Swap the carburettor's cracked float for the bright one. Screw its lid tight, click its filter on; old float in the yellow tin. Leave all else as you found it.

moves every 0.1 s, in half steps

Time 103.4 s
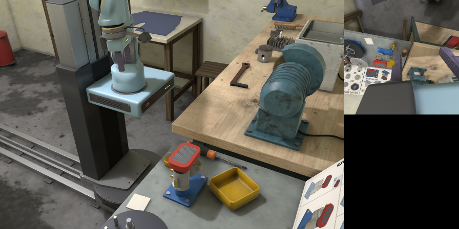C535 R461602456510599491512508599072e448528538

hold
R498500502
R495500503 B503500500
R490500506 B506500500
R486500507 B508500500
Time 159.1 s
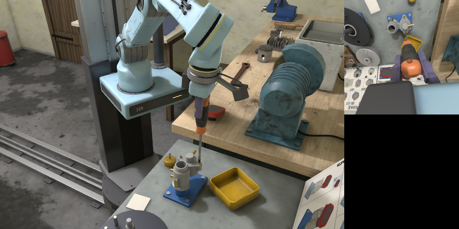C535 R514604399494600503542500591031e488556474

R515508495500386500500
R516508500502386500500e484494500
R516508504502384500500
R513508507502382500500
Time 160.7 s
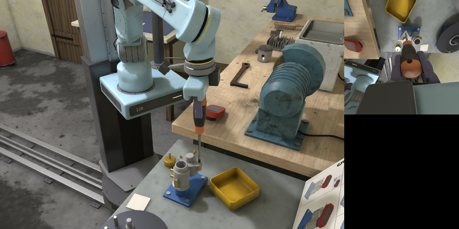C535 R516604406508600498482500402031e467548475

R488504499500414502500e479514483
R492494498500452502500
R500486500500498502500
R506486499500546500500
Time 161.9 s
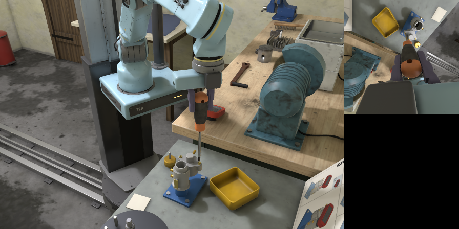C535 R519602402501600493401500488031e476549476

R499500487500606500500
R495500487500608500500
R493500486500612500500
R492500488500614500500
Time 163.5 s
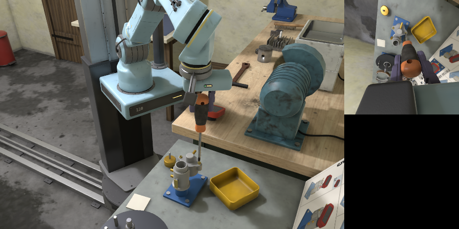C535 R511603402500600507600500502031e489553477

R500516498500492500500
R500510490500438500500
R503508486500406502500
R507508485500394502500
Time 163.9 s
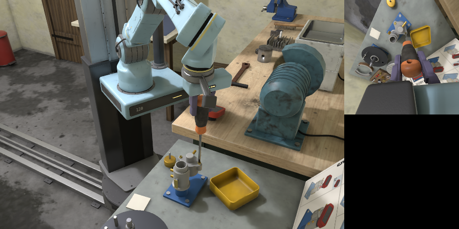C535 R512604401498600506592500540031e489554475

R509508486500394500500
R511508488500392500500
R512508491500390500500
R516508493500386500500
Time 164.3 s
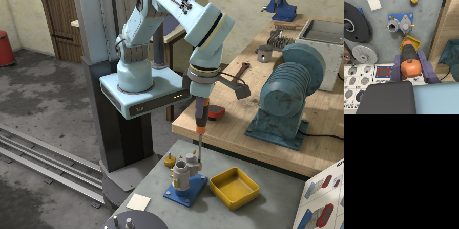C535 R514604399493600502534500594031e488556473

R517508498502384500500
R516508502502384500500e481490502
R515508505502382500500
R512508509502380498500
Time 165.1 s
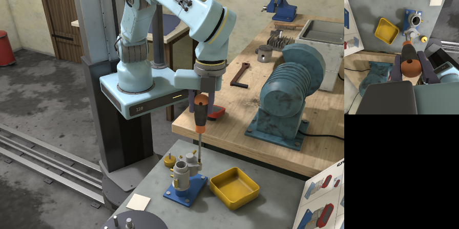C535 R519604402499600492400500507031e480549476

R497508514502390502500e464492498
R493508513502394500500
R491508510502396500500
R491508510502396502500
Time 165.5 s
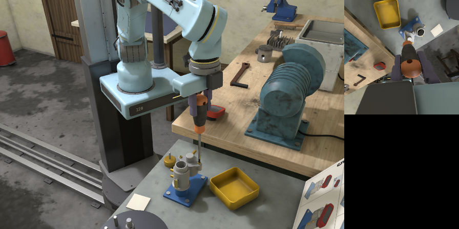C535 R518604405505600494419500442031e472547476

R488508508501400504500
R487508505502402502500
R485506503502404502500
R484506500500406502500e475514482
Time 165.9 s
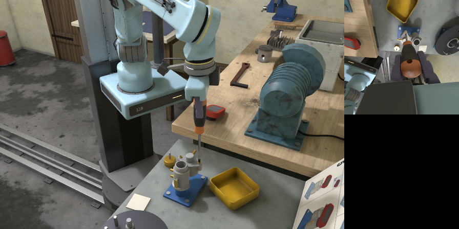C535 R516604406507600499489500401031e467548474

R486508499500424502500
R492506498500462502500
hold
hold
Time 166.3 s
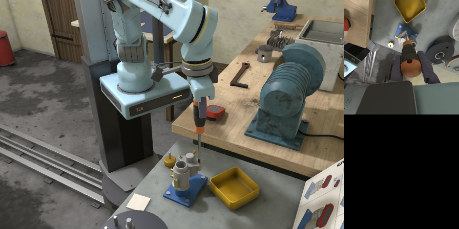C535 R515604406508600500514499401031e464550473

R497506497
R497500497
R495486497500500500500
R498472498500518500500
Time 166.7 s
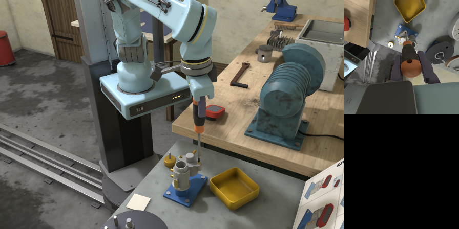C535 R514602406508600501512500401031e464550473

R504468499500558502500
R513476497500588500500
R512484494500596500500
R510490494500602500500
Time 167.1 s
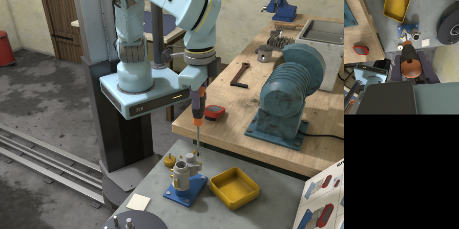C535 R516597405506600496449500414031e469547476

R508496494500602500500
R502498492500598500500e518498504
R496498491500600500500
R494500492500602500500
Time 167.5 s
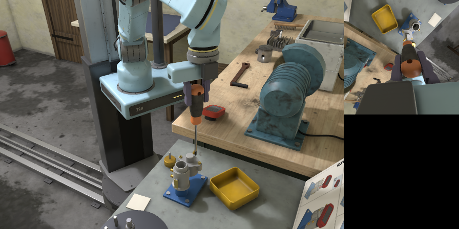C535 R516597403502600492404500474031e474546477

R491500494500602500500
R485500495500608500500
R480500496500608500500
R478500497500610500500
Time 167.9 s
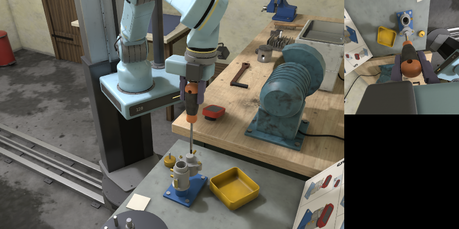C535 R513597402496600493415500553031e478547478

R476500499500608500500
R473500502500612500500e505504497
R472500506500614500500
R470500507500616500500
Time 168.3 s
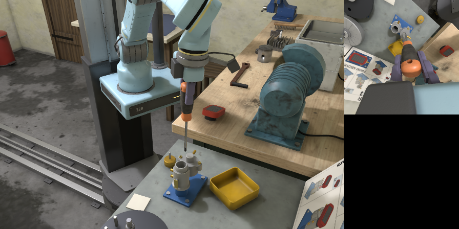C535 R507597403492600499484500599031e480547479

R473498510500614500500
R475500513500614500500
R476500515500610500500
R480500516500608500500
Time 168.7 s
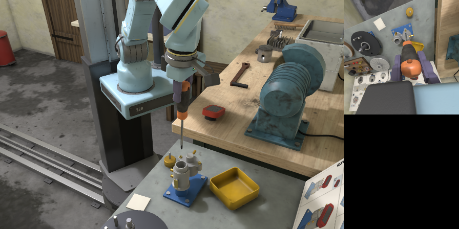C535 R501597406494600506564500577031e481546480

R484500517498608500500
R490500516498608500500e500484518
R494498517500604500500
R495500511500572500500
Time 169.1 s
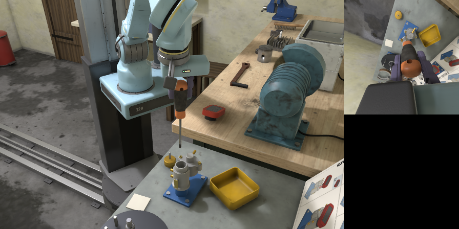C535 R499597409499600508599500515031e482543484

R501500504500528500500
R500498500500506500500
hold
hold
hold
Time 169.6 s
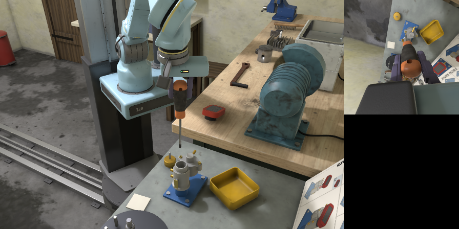C535 R499597409500600508600500502031e483543485

R500514500
R502528502498500500500
R502532502
R500528502
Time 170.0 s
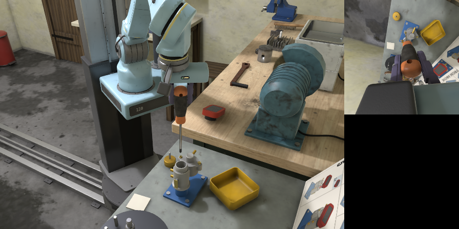C535 R499602410500600507600500502031e483543485

R500524500
R500516500
hold
hold
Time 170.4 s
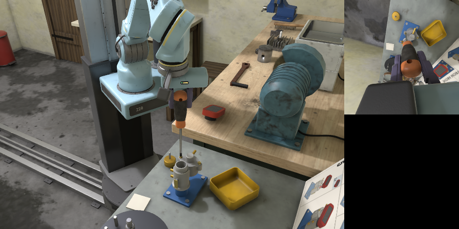C535 R499604410501600507600499502031e483543485

hold
hold
R502508492502454500500
R503510486502408500500
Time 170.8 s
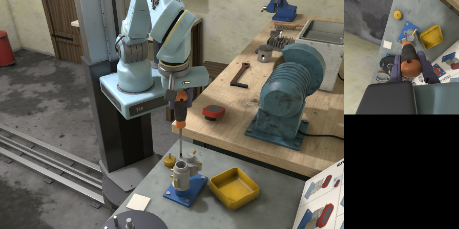C535 R499604409499600507597500526031e483543484

R505510485502390500500
R509510486500390500500
R513510489500386500500
R514510491500386500500e483502492
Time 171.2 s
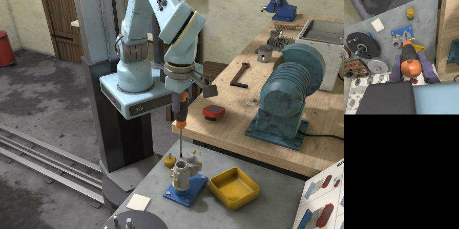C535 R502605406493600503545500589031e481545481

R515508495500382500500e479500493
R515508497502384498500e482496498
R516508502502382500500e484494500
R515506505502384500500
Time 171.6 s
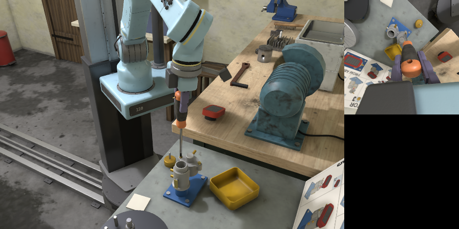C535 R504605406493600498470500595031e477544481

R512506509502384500500
R510506510502382500500
R508506512502384500500
R505506513502388500500
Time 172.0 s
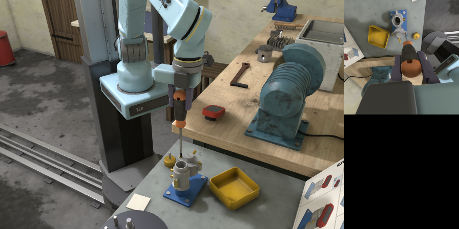C535 R507605408498600492404500528031e472541483

R501506515502388500500e463494500
R497506514502394500500e462496497
R495506513502394500500e464498496
R493506513502396502500e466502494
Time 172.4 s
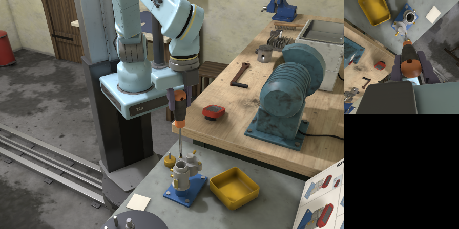C535 R506605411504600493414500450031e464540484

R491506510502400502500
R488506508502402500500
R486506507502402500500
R485506505500404502500
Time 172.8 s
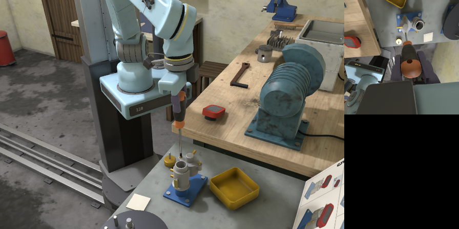C535 R505605413507600497462500407031e457541482

R485506503500404502500
R488502499502424502500
R494490499
R502484500500514500500
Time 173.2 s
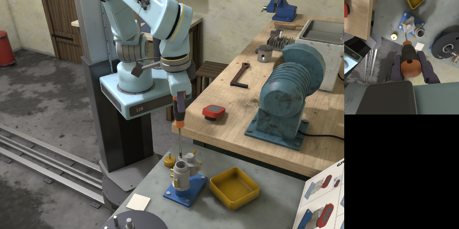C535 R503604413508600501513500401031e454542480

R508488500500558500500e510492509
R513498497500586500500e519492508
R512500494500596502500e524492510
R512498494500596502500
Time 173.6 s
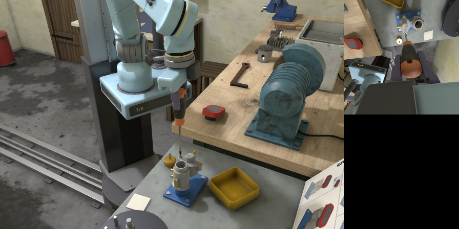C535 R505603412506600496449499414031e458541482

R510500492500598500500
R509500490500598500500
R507498489500602500500
R503500486500602500500
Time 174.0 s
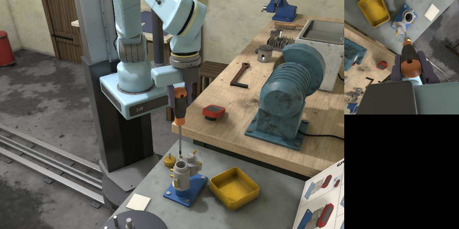C535 R507603410502600493404500472031e465540483

R501500486500606500500
R499500487500608500500
R495500487500610500500e524510493
R491500488500612500500e523512491
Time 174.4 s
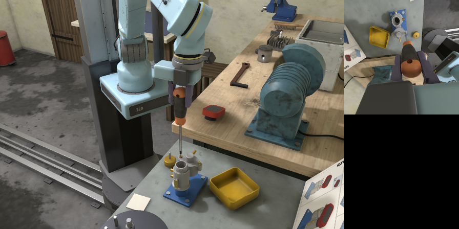C535 R506603407496600494415500552031e472541483

R488502489500616500500e525512491
R489500493500616500500e522512493
R487500495500614500500
R484500496500614500500
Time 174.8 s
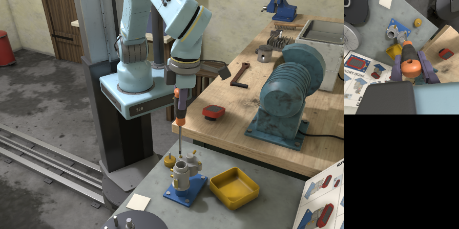C535 R503603406493600500487499599031e477544481

R485500501500614500500
R487500505500614500500
R488500508498614500500
R490500510498612500500
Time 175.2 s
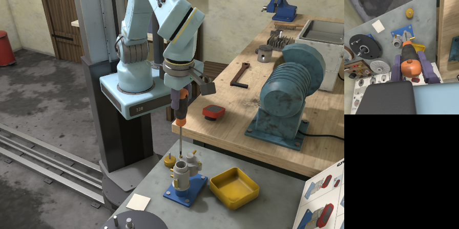C535 R501603406494600505559500581031e480545482

R491498512500612500500e504492509
R493500515500610500500
R497502514500602500500
R500502508500562500500
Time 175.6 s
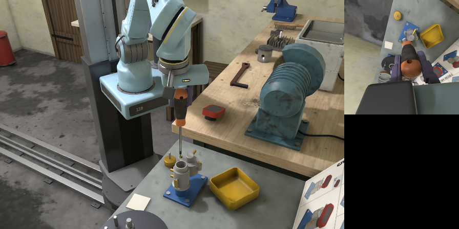C535 R499603409500600508600500506031e482543484

R500500502
hold
hold
R500510500500500500500
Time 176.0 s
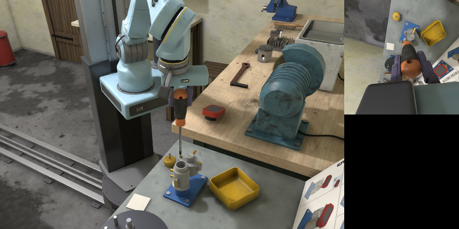C535 R499603409500600507600500503031e483543485

R500518500500494500500
R501512494500454500500
R501506486502412500500
R506506483502394500500
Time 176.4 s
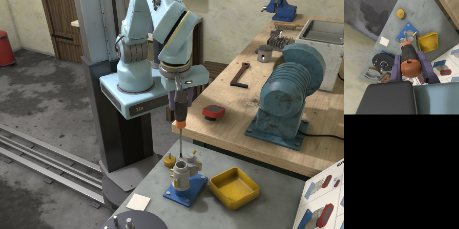C535 R500605408497600507589500545031e482544483

R509506486500388500500
R513506489500388500500
R514508491500386500500e483502492
R513508495500384498500
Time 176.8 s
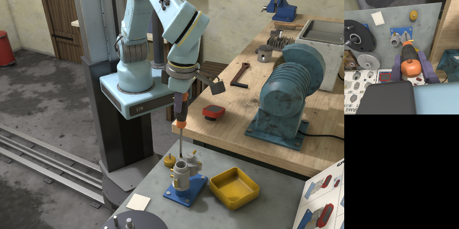C535 R502605406492600502525500597031e480545481

R515508497502382498500
R516508502502382500500
R515508505502382500500
R512508509502382500500
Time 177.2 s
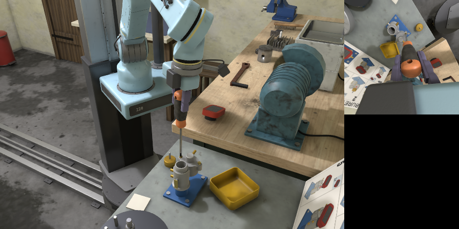C535 R505605406494600495441500581031e476543482

R512508511502384500500
R509508514502384500500e465492502
R505508513502388500500e463494500
R501506515504388501500e466494498
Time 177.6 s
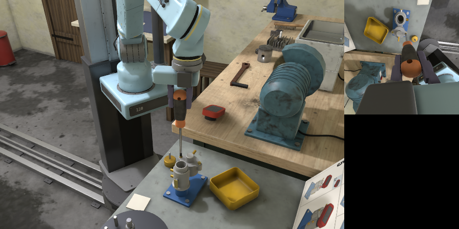C535 R507605409499600491402500518031e469540483

R499506514502392502500e467496499
R495506513502394502500e466500496
R491506512502398502500
R490506510502398502500
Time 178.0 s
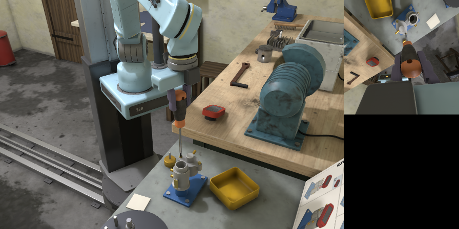C535 R506605412506600493425500434031e462540483

R488506508502402502500
R487506505502404502500
R485506503500402502500
R485506503500402502500e470516481
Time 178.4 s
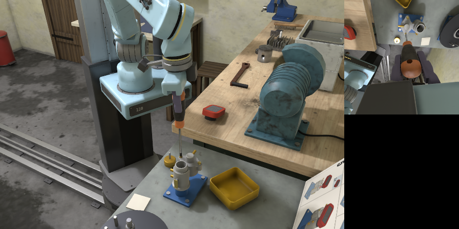C535 R504605413508600499489499401031e456541481

R488502499500422502500
R494490499
R504484499500514502500
R510488500500558502500
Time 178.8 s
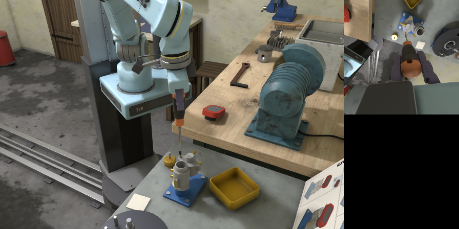C535 R503602413508600500501500400031e454542480

R513498499500584500500
R512500494500596500500
R512498492500596500500
R510500492500596500500
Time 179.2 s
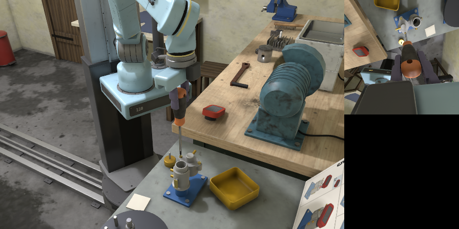C535 R506603412506600495442500419031e460540483

R508500492500598500500e526498504
R505498489500600500500
R503500486500604500500
R501500486500606500500
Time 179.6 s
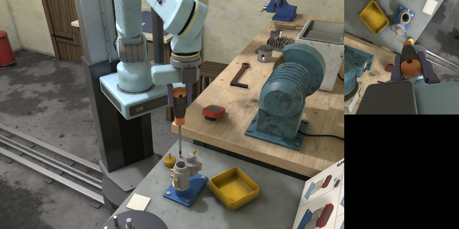C535 R507602409500600492400500492031e466540483

R499500487500606500500
R495500487500610500500
R492500488500614500500e527514490
R490500490500614500500e523514489
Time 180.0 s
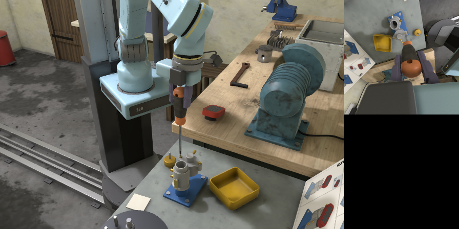C535 R506602406494600495428500570031e473542482

R488502491500614500500e521512490
R487500495500616500500
R484500498500616500500
R485500501500614500500
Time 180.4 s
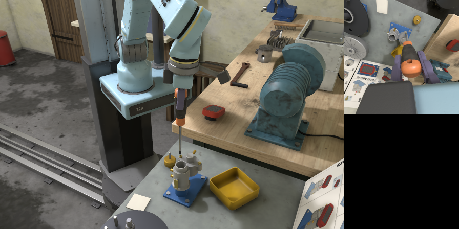C535 R502603406492600501509499600031e478544481

R487500505500614500500
R488500508500614500500
R489498512498614500500
R491500512498608500500e502492511
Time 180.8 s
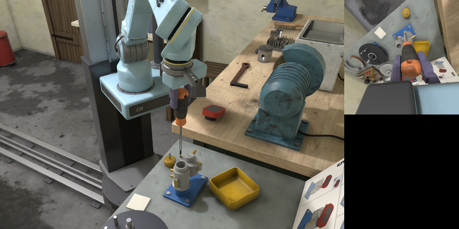C535 R500602407496600506582500558031e481544482

R493500513500606500500
R495504513500600498500
R500510508500562500500
R499516504500518500500
